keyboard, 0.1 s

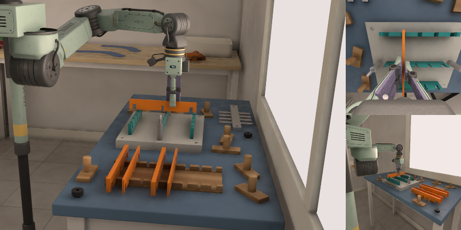R 13 368 1376, 0 100 0, -9 0 -100, 4. Base. Camera 468, 1 29 96, 100 -4 0

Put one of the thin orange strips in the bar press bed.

> f2 x4
